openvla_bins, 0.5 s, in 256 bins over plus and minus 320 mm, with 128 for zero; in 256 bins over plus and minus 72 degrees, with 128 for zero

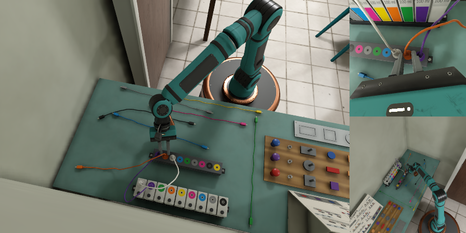R -45 160 950, 6 90 43, -99 9 -6, 21. Camera 1002, 2 -42 -91

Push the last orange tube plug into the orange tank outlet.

106 94 121 146 114 109 48
